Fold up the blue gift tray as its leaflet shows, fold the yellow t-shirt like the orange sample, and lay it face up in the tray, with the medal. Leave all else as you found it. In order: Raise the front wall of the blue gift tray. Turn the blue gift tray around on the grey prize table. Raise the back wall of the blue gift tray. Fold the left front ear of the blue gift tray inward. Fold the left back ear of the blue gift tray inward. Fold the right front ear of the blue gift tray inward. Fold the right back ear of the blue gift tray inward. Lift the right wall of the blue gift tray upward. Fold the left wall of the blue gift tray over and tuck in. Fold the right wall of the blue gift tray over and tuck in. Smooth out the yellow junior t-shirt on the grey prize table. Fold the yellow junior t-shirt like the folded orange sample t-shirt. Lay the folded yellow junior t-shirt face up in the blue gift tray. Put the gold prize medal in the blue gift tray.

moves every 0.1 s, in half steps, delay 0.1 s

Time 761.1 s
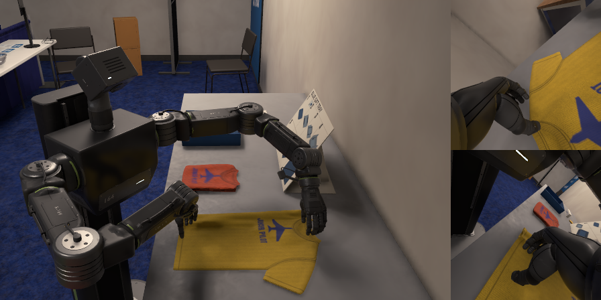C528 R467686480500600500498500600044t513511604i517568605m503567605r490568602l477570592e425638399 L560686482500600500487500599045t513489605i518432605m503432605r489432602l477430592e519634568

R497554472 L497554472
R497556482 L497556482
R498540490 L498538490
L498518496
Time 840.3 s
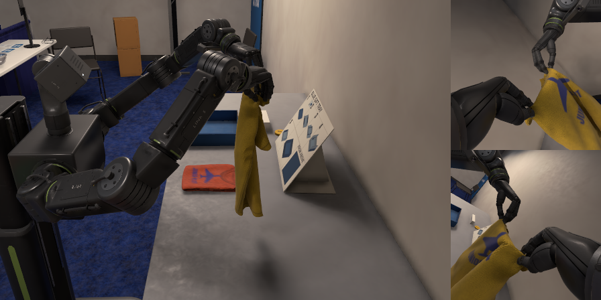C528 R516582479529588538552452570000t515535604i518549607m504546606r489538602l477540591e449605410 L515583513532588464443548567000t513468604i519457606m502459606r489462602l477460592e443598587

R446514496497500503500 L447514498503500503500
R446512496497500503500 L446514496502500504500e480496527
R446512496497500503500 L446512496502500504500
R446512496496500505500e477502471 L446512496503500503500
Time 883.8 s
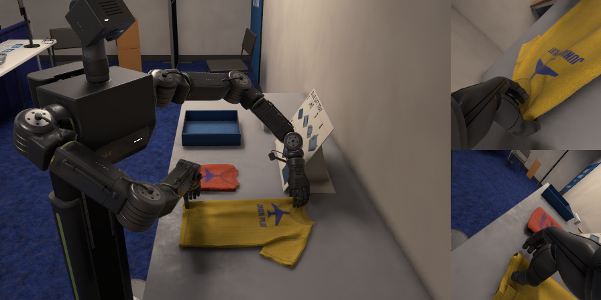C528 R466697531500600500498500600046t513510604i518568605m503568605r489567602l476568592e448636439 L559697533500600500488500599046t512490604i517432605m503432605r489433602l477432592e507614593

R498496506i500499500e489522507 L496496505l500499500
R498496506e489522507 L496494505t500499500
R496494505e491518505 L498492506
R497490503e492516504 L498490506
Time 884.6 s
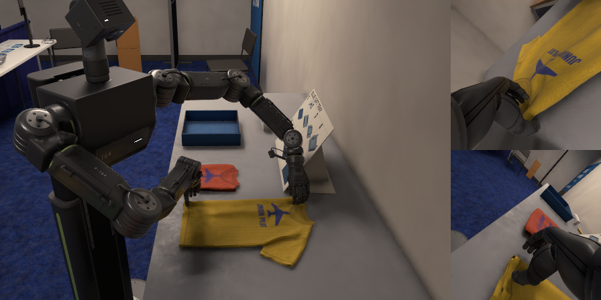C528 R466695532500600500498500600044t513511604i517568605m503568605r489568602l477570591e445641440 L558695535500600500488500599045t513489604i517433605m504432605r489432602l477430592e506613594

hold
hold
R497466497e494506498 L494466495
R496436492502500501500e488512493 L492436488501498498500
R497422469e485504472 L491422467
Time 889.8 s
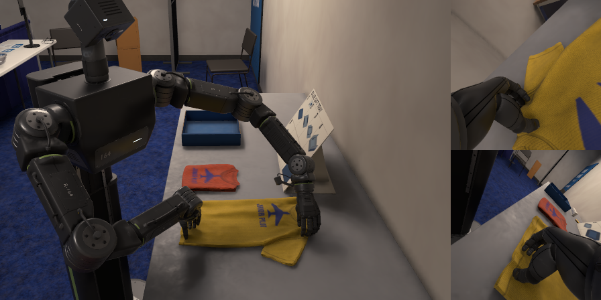C528 R469698493500600500498500600034t513516604i518562605m503562605r489562602l477562591e425644414 L560698496500600500488500599035t513485605i518438605m503438605r489438603l477436592e516621570

R498504506t500504500i500496500m500496500r500495500l500495500 L498504509t500495500i500505500m500505500r500506500l500505500
R498504506t500504500i500496500m500496500r500495500l500495500 L498504509t500494500i500505500m500505500r500506500l500505500
R498504506t500504500i500496500m500496500r500495500l500495500 L498504509t500495500i500505500m500505500r500506500l500505500
R498506506t500504500i500496500m500496500r500495500l500495500 L496504507t499494500i500505500m500505500r500506500l500506500
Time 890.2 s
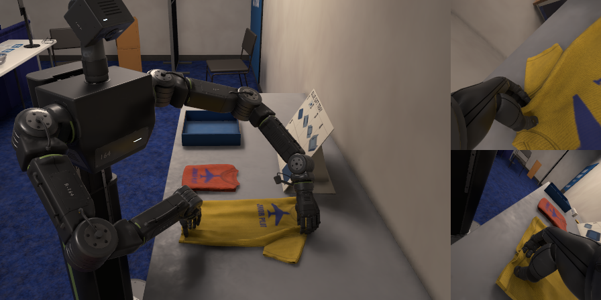C528 R469698495500600500498500600023t513520604i517556605m503556605r489555602l477555592e425644415 L560698497500600500488500599022t513479605i518445605m503445605r489447603l477443592e516621571

R498506506t500504500i500496500m500496500r500495500l500495500 L496504507t499494500i500505500m500505500r500506500l500506500
R498506506t500505500i500496500m500496500r500495500l500495500 L496504507t499494500i500505500m500505500r500506499l500506500
R498506506t500505500i500496500m500496500r500495500l500495500 L499504507t500494500i500505500m500505500r500506499l500506500
R498504506t500505500i500496500m500496500r500495500l500495500 L499504507t500493500i500505500m500505500r500506500l500506500
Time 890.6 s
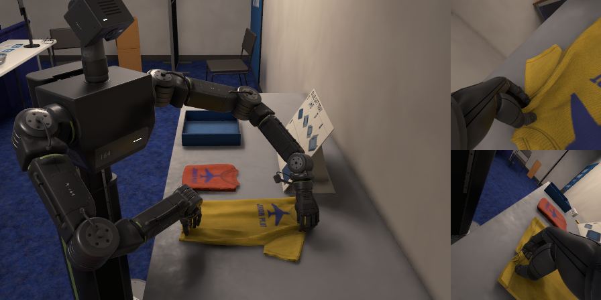C528 R468698496500600500498500600016t512523604i517552605m503551605r489550602l477549592e426644416 L559698499500600500488500599011t513474605i518450605m503451605r489454602l477449592e516621572

R498506506t500505500i500496500m500496500r500494500l500495500 L499504507t500493500i500506500m500505500r500505500l500506500
R498506509t500506500i500496500m500496500r500494500l500495500 L498504509t499493500i500506500m500505500r500505500l500506500
Rt500506500i500496501m500496501r500494500l500495500 Lt499492499i500507498m500506499l500506500
R497504503t501507499i500496500m500496500r500495500 L498506506t499494499i500507498m500507499
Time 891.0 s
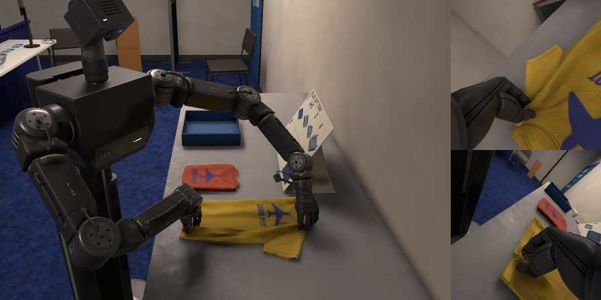C528 R468698497500600500498500600007t512527605i517547605m503547605r489543603l477543592e426644416 L559698500500600500488501599002t513469606i518455606m503455606r489460602l476457592e515621573

Rt501504499i500495499m500495500 Lt500486496i499508498m500504498
Rt501502500i500494499m500495500 L497506503t502470488i498515494m501508496
Rt501502499m500495500 Lt505457477i496523489m501512493
Rm500496500 Lt506455473i497526486m501514492
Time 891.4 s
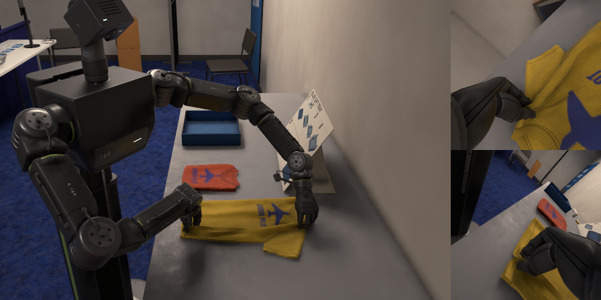C528 R468698498500600500498500600002t512528605i518543605m503541606r489538603l477540592e427645417 L560698500501600499488501599000t512469606i516456606m503456607r489462602l477461592e515621573

R498506499t501512497m500497499
Rt503527489i499489495m501495496
Rt505539480i498482491m501491494
Rt506541476i497480489m501490493
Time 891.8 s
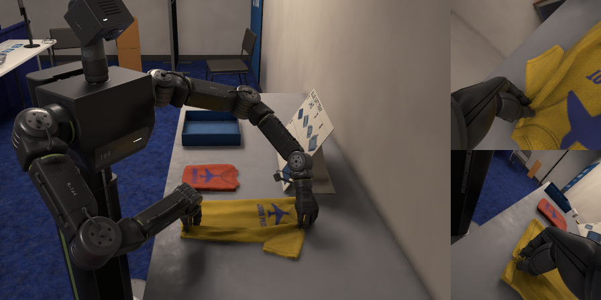C528 R468698498500600500498500600000t512528605i519542605m503541605r489538603l477540592e427645417 L560698500501600499488501599000t513468606i518456606m505455607r489462602l477461592e515621573

hold
Rt506540476
hold
Rm500488493
R497494503 L496494505
R497474510 L495474512502498501500
R495456519 L495456519
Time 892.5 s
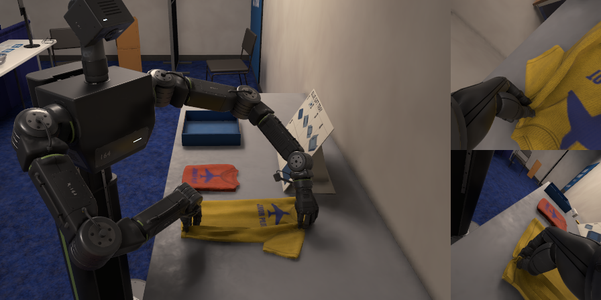C528 R468698498500600500498500600000t512530605i518542605m504542606r489538603l477540592e427644417 L559698501500600500488500599000t513468606i518456606m505455607r489462602l477461592e515620575

R494442526i497479488 L495442525
R494442529m501487493 L494440529
R494444532 L496440530
R496444533 L497442534
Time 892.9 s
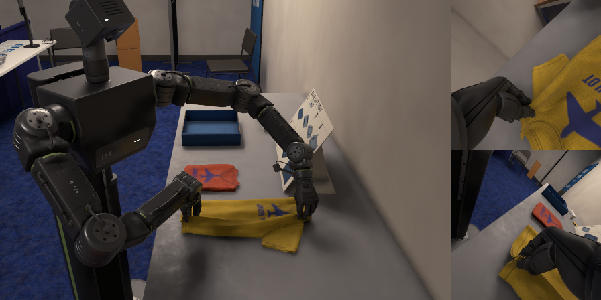C528 R468690502500600499498501600000t512530605i518542605m503542606r489538603l477540592e430642417 L559690505500600500487500599000t513468606i519456606m505455607r489462602l477461592e514616580

R496446536 L497444534
R496446536 L496444536
R496446536 L496444536
R496446536 L498446537
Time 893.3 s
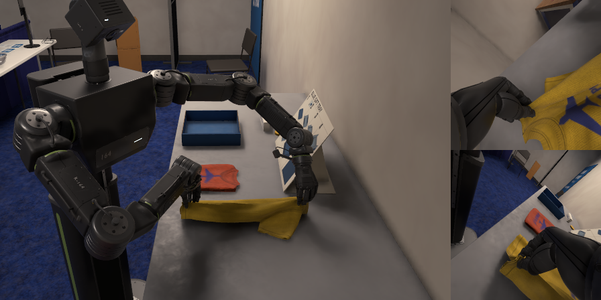C528 R468679509500600499498501600000t512530605i518542605m503542606r489538603l477540592e436639421 L559679511500600500487500599000t513468606i519456606m505455607r489462602l477461592e511611588

R495450540 L498450540
R497456544 L497456544
R498460550 L496460549
R496464554 L496462551
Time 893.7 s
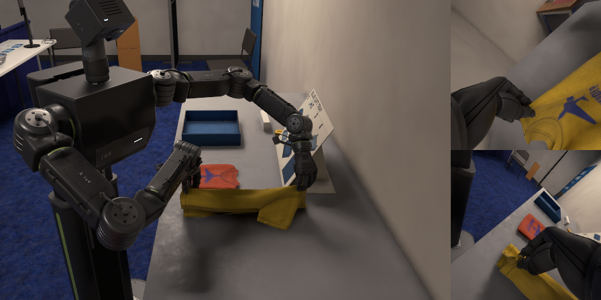C528 R468671516500600500498500600000t512530605i518542605m503542606r489538603l477540592e442636426 L559671519500600500487500599000t513468606i519456606m505455607r489462602l477461592e507607594

R496464554e538476539 L495462553
R496462554e542460535 L496462554
R495462553e540456536 L496462554
R495470543e530468533 L495468543
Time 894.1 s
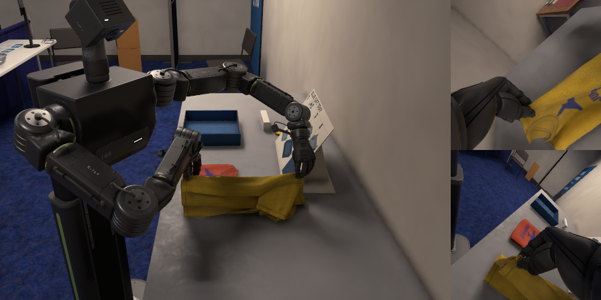C528 R467665524500600499498501600000t512530605i518542605m503542606r489538603l477540592e447632432 L559665527500600500487500599000t513468606i519456606m505455607r489462602l477461592e504605598

R497482526e516484518 L497480526
hold
hold
L497498497502500501500
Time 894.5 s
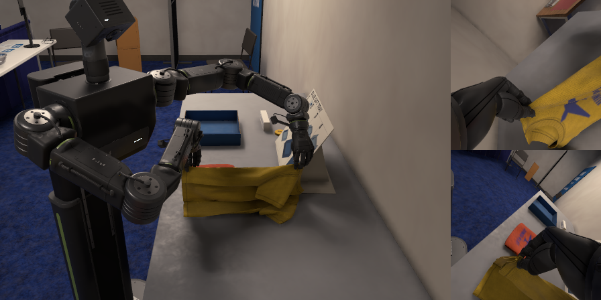C528 R467661530500600500498500600000t512530605i518542605m503542606r489538603l477540592e451628436 L559661533500600500487500599000t513468606i519456606m505455607r489462602l477461592e501604601

hold
hold
L497498500
hold
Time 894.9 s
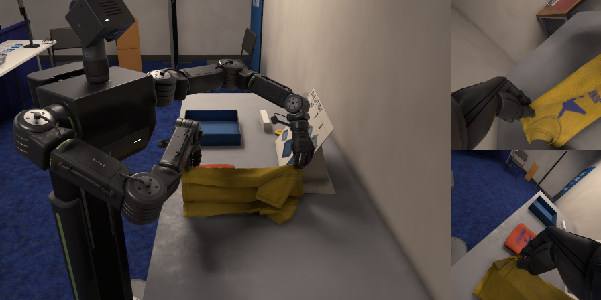C528 R467661530500600500498500600000t512530605i518542605m503542606r489538603l477540592e451628436 L559661533499600501487499599000t513468606i519456606m505455607r489462602l477461592e501604601

hold
hold
hold
hold
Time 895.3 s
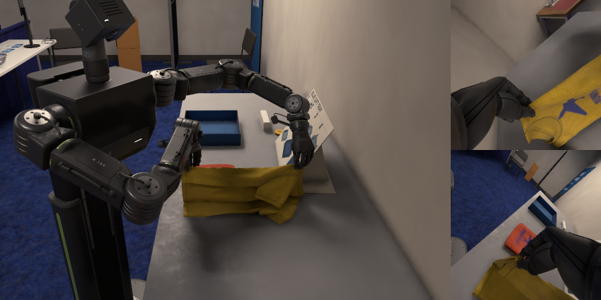C528 R467661530500600500498500600000t512530605i518542605m503542606r489538603l477540592e451628436 L559661533499600501487499599000t513468606i519456606m505455607r489462602l477461592e501604601

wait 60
R497510485 L497508485
R497520469 L497518469498502499500
R496528455 L497526456
R496530452501500498500 L498530452
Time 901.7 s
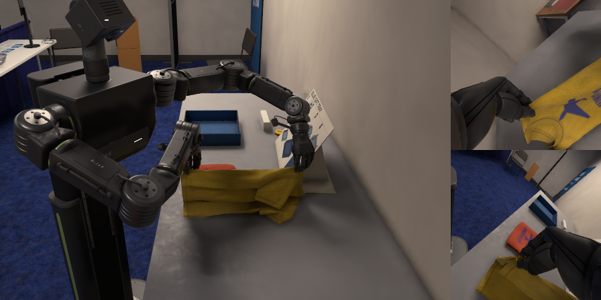C528 R467664527500600500498500600000t512530605i518542605m503542606r489538603l477540592e450629434 L559663530499600500487500599000t513468606i519455606m505455607r489462602l477461592e502604600

R496534455 L499532455
R498536459 L498534459
R498538462 L496536461e523508469
R498540462 L497538463e520510470
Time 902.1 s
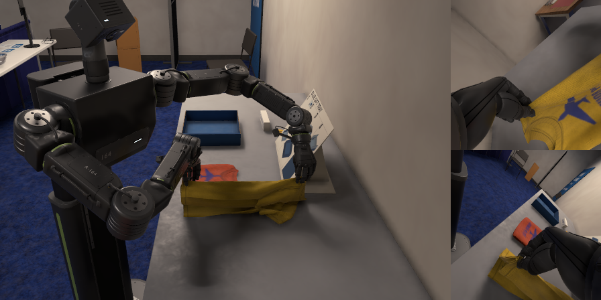C528 R467670518501600500498500600000t512530605i518542605m503542606r489538603l477540592e444633426 L559670521499600500488500599000t513468606i519455606m505455607r489462602l477461592e507607594

R498540462 L498538462
R498540462 L498538462
R498540462 L498540462
R497540463 L498538462
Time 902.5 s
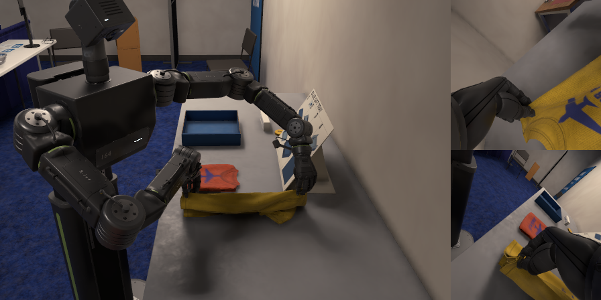C528 R468677513500600500498500600000t512530605i518542605m503542606r489538603l477540592e440634422 L559677515499600500488500599000t513468606i519455606m505455607r489462602l477461592e510609590

R497540463 L497538463
R497542463 L497538463
R497540463 L497538463
R499540463 L498540462
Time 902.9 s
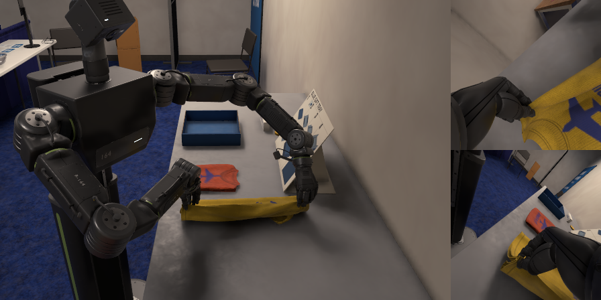C528 R468685505500600500498500600000t512530605i518542605m503542606r489538603l477540592e434638418 L559685508499600500488500599000t513468606i519455606m505455607r489462602l477461592e513614583

R499540463 L498538462
R498540462 L498540462
R498542462 L497540463
R498538465 L498536465
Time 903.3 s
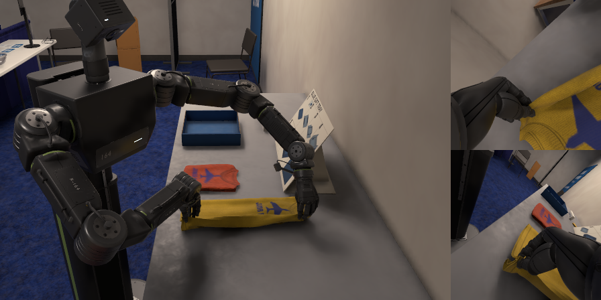C528 R468692499500600500498500600000t512530605i518542605m503542606r489538603l477540592e429640415 L559692501499600500488500599000t513468606i519455606m505455607r489462602l477461592e515618576

R498526475 L496524476
R497512487
hold
hold
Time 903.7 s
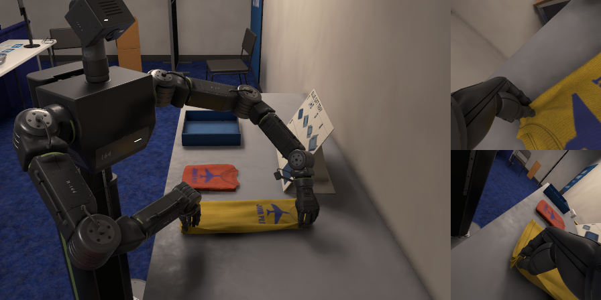C528 R468696496500600500498500600000t512530605i518542605m503542606r489538603l477540592e427641414 L559695498500600500488500599000t513468606i519455606m505455607r489462602l477461592e515620573

L498498499
hold
hold
hold
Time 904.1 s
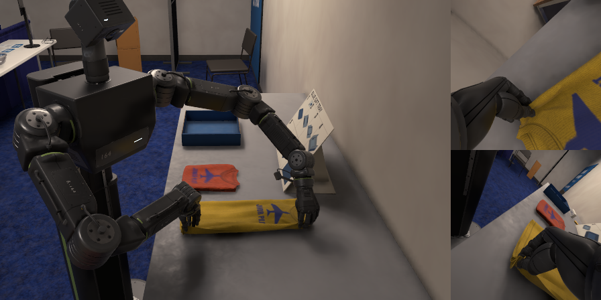C528 R468696496501600500498500600000t512530605i518542605m503542606r489538603l477540592e427641414 L559695498500600500488500599000t513468606i519455606m505455607r489462602l477461592e515620573

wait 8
Rt506538477i497479489m502488493r500501500l500501500 L497500500t505458474i496525487m499513492r500499500l500499500
R497500500500500503500t504526488i499491496m501498497r500507501l497507502 L497502497501500498500t503472486i498513494m499504496r499492501l498494501
R498502499t501500498i500514501m501511500r498522502l497518502 Lt500501497i499492499m498489499r498479502l497480502
R498502496t500482500i500522500m500527501r499527500l500527500 L498500496t499520499i499479499m498481499r499475500l499475500
Rt500476500i499521499m500523499r500519499 L498500496t500525499i499478499m499483499r500478500l502478498
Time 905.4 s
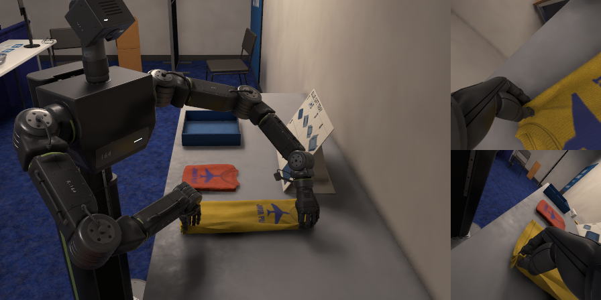C528 R468696496499600500498500600004t513532603i519549606m503549606r488552604l474552594e427641414 L559696498500600500488500599004t513467604i518451606m504449606r488449604l474448594e516620573

R497500495i499516499r502507498 Lm500486499r502489498
Rt500492500i499507499m501504499r502505499l501505499 L497498495t500509499i500494499m500494499r502495499l502494499
R498498496i500502500l501502499 Lt500502500i500499500m500497500e504498493
R498498496r500503500 L497496495t500499500
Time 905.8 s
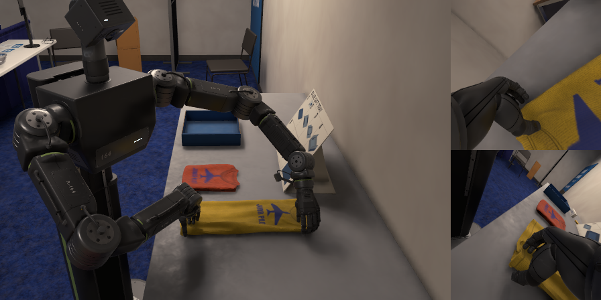C528 R468696495499600500498500600045t512510604i517568605m503568605r490566602l476569592e427641413 L559696497500600500488500599045t513490604i517432605m503432605r489433602l477431592e516621572

R499498494t500501500
R497496495 L498494496
R497494495 L498492496
R497490495 L497490495
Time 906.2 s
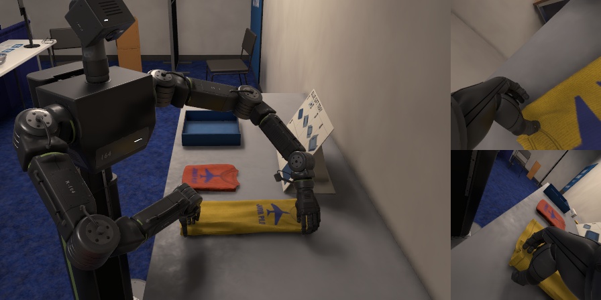C528 R468696494499600500498500600044t513511604i518568605m504568605r489568602l477570591e427640413 L560696497500600500488500599045t513489604i517432605m503432605r490432602l477430592e516620572

R498484496 L497484495
R500468497 L495468496
R503452500 L493450499
R507438501 L487436503
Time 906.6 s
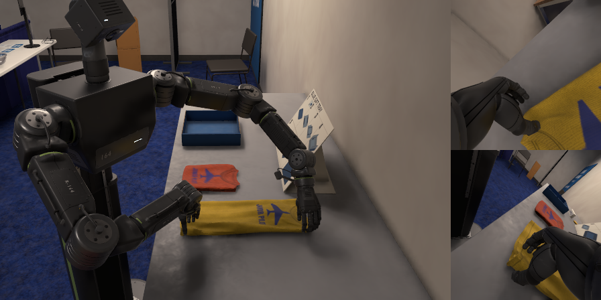C528 R468691494499600500498500600044t513511604i518568605m504568605r489568602l477570591e427638412 L559691496500600500488500599045t513489604i517432605m503432605r490432602l477430592e516618573

R509436505 L483434504
R507452504 L486452504e499474517
Le501484506
hold
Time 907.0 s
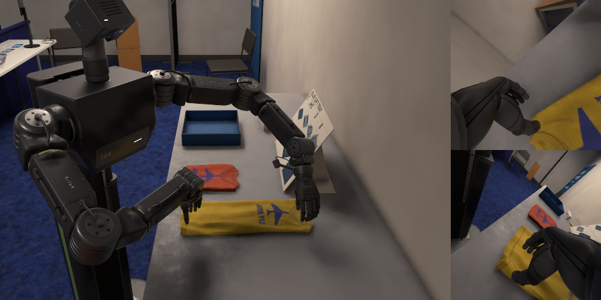C528 R470682494499600500498500600044t513511604i518568605m504568605r489568602l477570591e430635411 L557682497501600500488500599045t513489604i517432605m503432605r490432602l477430592e516613577

hold
L497498500
R500500500500502500500 L493498505500498500500
R520498501500514500500 L478496521500488500500
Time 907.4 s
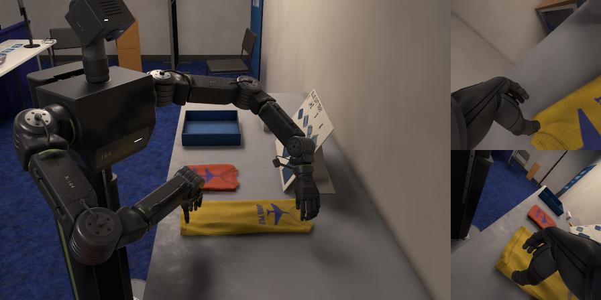C528 R470682494499600500498500600044t513511604i518568605m504568605r489568602l477570591e430634411 L557682497500600500487500599045t513489604i517432605m503432605r490432602l477430592e516613577

R543494505500526497500 L460494539500478500500
R560492506500536497500e521492512 L447492555500470500500
R566492505500540497500 L440492559500468500500
R567492507501540498500 L437492560499466502500
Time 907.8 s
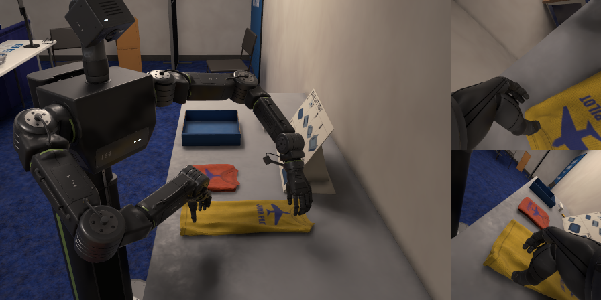C528 R479682495500600500516500599044t513511604i518568605m504568605r489568602l477570591e433634413 L550682505501600501472500596045t513489604i517432605m503432605r490432602l477430592e511610588

R569492505501540498500 L439492558499466502500
R569492505500542497500 L439492558499466502500
R567492504498542499500 L439494558499468502500
R569492505498542499500 L439494558500468500500
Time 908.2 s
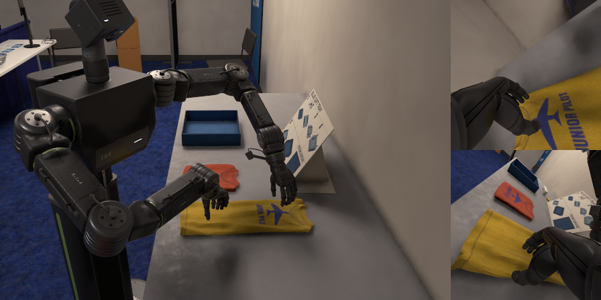C528 R490681496500600500537500593044t513511604i518568605m504568605r489568602l477570591e435634416 L541681514500600500455500590045t513489604i517432605m503432605r490432602l477430592e505607597

R563492506500538497500 L443494556500468500500
R544494503500528497500 L460494539500478500500
hold
R506498499
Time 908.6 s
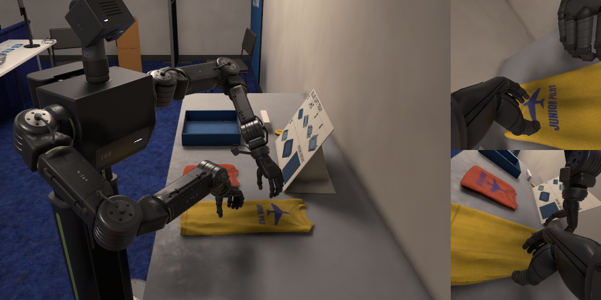C528 R500680497500600500555500583044t513511604i518568605m504568605r489568602l477570591e439634421 L532680523501600499441501581045t513489604i517432605m503432605r490432602l477430592e496604606

hold
hold
hold
L497498497
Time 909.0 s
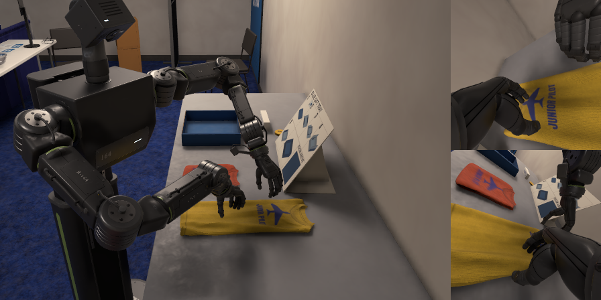C528 R500680497500600500556500583044t513511604i518568605m504568605r489568602l477570591e439634421 L532680523500600500441500581045t513489604i517432605m503432605r490432602l477430592e496604606

R498498496 L498498496 B500500502
R498498493 L499500492 B499500504
R499498492500502500500 L502500488500502500500 B499499505
R498498490500504500500 L502498486 B498499506
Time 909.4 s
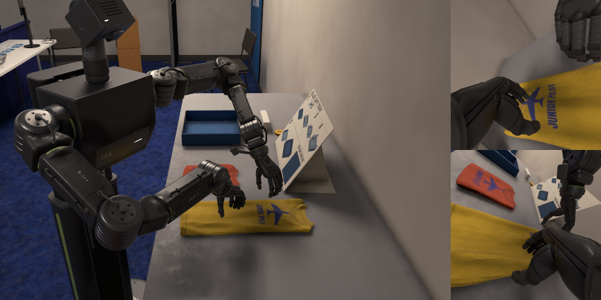C528 R501680497500600500555500583044t513511604i518568605m504568605r489568602l477570591e440634421 L532680523500600500441500580045t513489604i517432605m503432605r490432602l477430592e496605606

R499500486 L503498481500504500500 B498499508
R498500483500504500500 L504498480500504500500 B498499509
R500500482500506500500 L504498477500504500500 B498499510
R502498478500506500500 L505498473500506500500 B497499511
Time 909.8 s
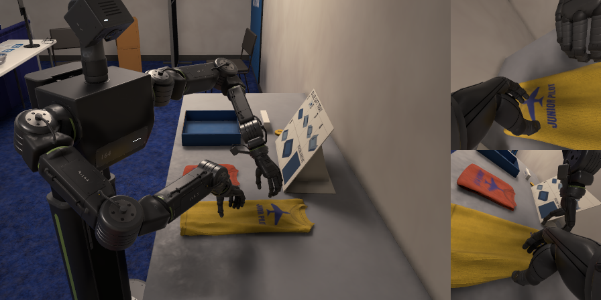C528 R500680497500600500555500583044t513511604i518568605m504568605r489568602l477570591e440633420 L532680523500600500440500580045t513489604i517432605m503432605r490432602l477430592e495606607

R502498478500506500500 L506498471500506500500 B497498513
R502498476501506498500 L506498468500506500500 B497498514
R500498472501508498500 L508498465500508500500 B496498515
R501498470500508500500 L509498461498508499500 B496498516
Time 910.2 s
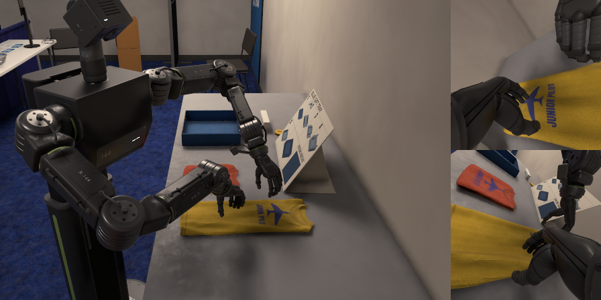C528 R500680497500600500555500584044t513511604i518568605m504568605r489568602l477570591e441633420 L532680523500600500440500580045t513489604i517432605m503432605r490432602l477430592e494607607

R501498470498508499500 L510498459498508499500 B496498518
R504500467498508499500 L510498456501508498500e531506466 B496498519
R503500466500510500500 L511498455501510498500e532504464 B495498520
R502498463500510500500 L510498454500510500500e532502464 B495498520
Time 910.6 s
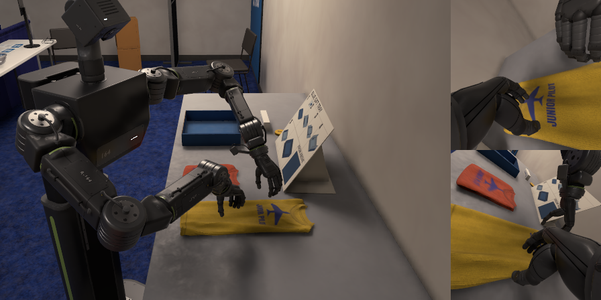C528 R500680498501600500555500584044t513511604i518568605m504568605r489568602l477570591e442633420 L532680524500600500440500580045t513489604i517432605m503432605r490432602l477430592e492609607

R501498462500510500500 L511498452498510499500 B495497521
R504498461500510500500 L511498449500510500500 B495497522
R503498459500510500500 L513496446501510498500 B495497523
R505498460500510500500 L513498446500510500500 B495498523
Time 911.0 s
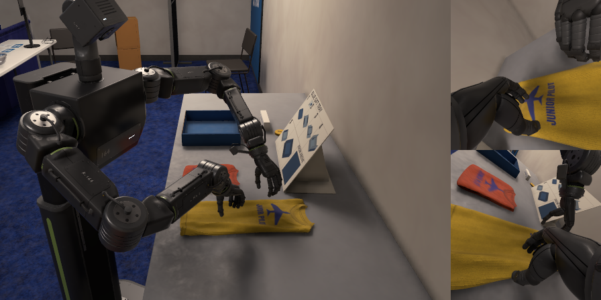C528 R500680498500600500555500584044t513511604i518568605m504568605r489568602l477570591e443633419 L532680524500600500440500580045t513489604i517432605m503432605r490432602l477430592e489609607

R505500457500512500500 L515498445498512499500 B494497523
R505500457500512500500 L515498445498512499500 B494497524
R503498456500512500500 L515496442498512499500 B494497525
R503498456500512500500e485488474 L513496441500512500500 B494497525
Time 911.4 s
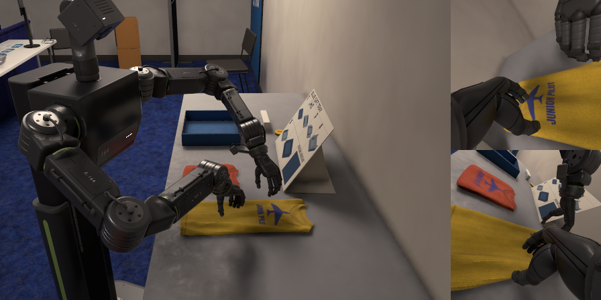C528 R500680498500600500554500584044t513511604i518568605m504568605r489568602l477570591e444633418 L532680525500600500440500580045t513489604i517432605m503432605r490432602l477430592e486611606

R506500455500512500500e485488474 L516498440500512500500 B494497525
R504498454500512500500e484492476 L515498442501512498500 B495497525
R504498454500512500500e482498477 L516498440500512497500 B495497525
R504498454500512500500e482498477 L516498440498512499500 B494497525
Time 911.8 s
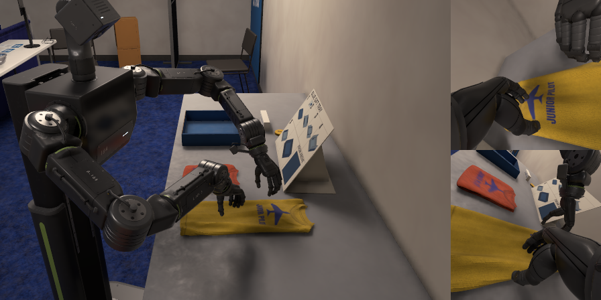C528 R500680499500600500554500584044t513511604i518568605m504568605r489568602l477570591e446631417 L532680525500600500440500580045t513489604i517432605m503432605r490432602l477430592e483612605

R504500454498512499500e482496475 L515498442500512500500 B494497525
R503498456498512499500 L513498443500512500500 B494497525
R505498457500512500500 L515498442501512498500 B494497525
R505498457500512500500 L515498442498510499500 B494497524
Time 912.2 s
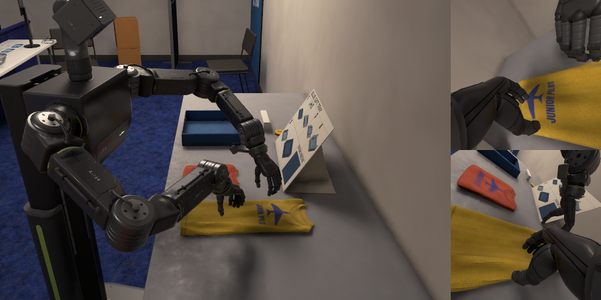C528 R500680499500600500554500584044t513511604i518568605m504568605r489568602l477570591e447631417 L532680525499600500440500580045t513489604i517432605m503432605r490432602l477430592e479613603

R505500457500512500500 L515498445498510499500 B495497524
R505500457500510500500 L513498446498510499500 B495497523
R506500458500510500500 L513498446500510500500 B495497523
R504498461500510500500 L512498448501510498500 B495498522
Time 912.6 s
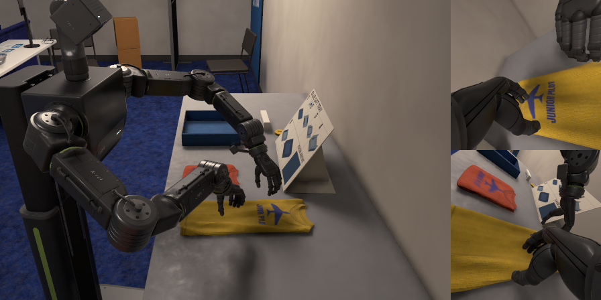C528 R500680499500600500554500584044t513511604i518568605m504568605r489568602l477570591e449630416 L532680525500600499439500579045t513489604i517432605m503432605r490432602l477430592e473614600

R504498461500510500500 L512498451501510498500e522502451 B495498521
R504498464500510500500 L513498453500510500500e521502453 B495498520
R504498464500510500500 L513498453498510499500e520504454 B495497520
R503500466500510500500 L511498455498510499500 B495497519
